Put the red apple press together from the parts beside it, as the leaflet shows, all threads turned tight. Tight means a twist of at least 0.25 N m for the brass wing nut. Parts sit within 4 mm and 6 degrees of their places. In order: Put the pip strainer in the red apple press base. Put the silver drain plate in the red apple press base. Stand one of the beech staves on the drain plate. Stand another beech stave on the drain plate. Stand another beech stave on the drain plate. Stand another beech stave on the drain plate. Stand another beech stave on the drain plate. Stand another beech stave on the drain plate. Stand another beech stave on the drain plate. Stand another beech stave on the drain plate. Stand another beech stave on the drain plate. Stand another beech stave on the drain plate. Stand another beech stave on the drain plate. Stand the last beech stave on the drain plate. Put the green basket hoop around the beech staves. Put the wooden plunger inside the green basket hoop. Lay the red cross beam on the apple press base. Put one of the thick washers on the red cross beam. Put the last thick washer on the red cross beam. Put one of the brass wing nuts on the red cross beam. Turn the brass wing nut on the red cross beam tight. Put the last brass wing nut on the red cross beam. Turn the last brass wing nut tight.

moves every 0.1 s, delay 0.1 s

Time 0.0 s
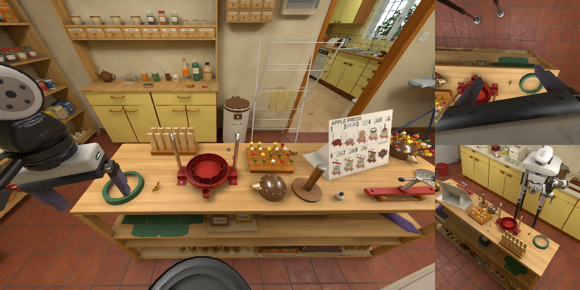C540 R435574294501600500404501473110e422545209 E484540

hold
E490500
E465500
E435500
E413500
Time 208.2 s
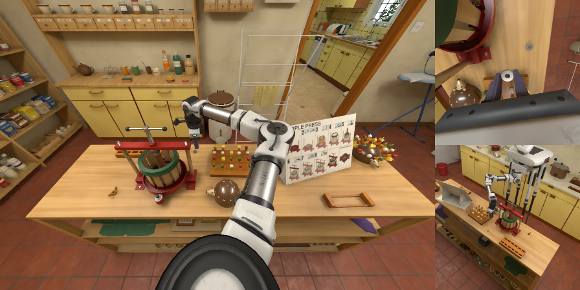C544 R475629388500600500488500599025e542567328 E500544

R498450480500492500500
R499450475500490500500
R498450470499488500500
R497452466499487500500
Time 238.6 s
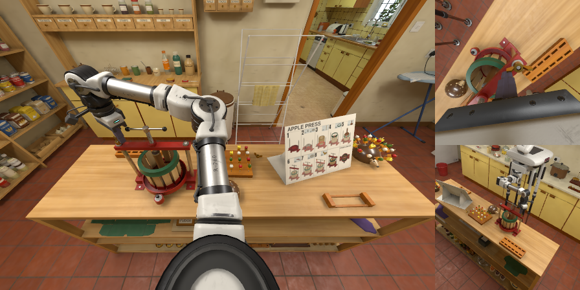C544 R407597355500600501414500552000e493555335 E500544

R472500493499486500500
R473500507500491500500
R478501518
R488501523
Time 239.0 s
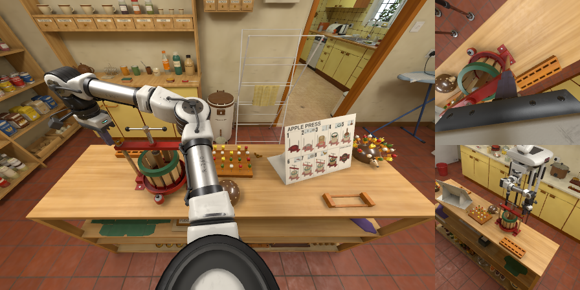C544 R396597357501600500408501539000e482556334 E500544

R498501523
R505500519
R506499513501500501534
R503493505
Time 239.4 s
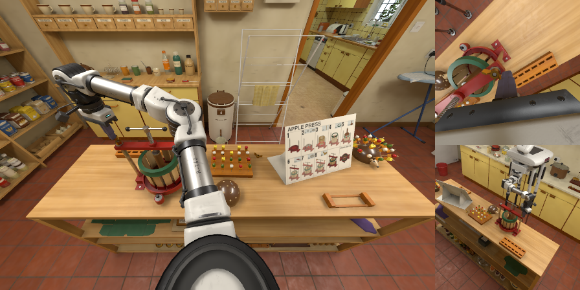C544 R397597365500600500408500539000e480557334 E500544

R499488498500500500500
R503490493
R509496491
R513499491
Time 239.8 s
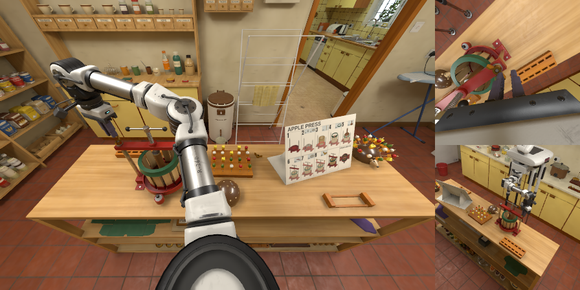C544 R399594362500600500408500539030e482555334 E500544

R512500491
R507500494
R503500497
hold
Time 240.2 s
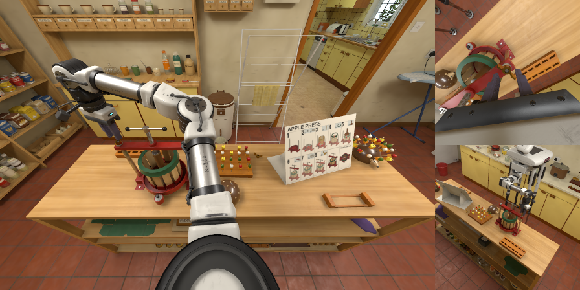C544 R402594360500600500408500539034e487554334 E500544

hold
hold
R500501500500495500500
R500502500500489500500
R500504500500482500500
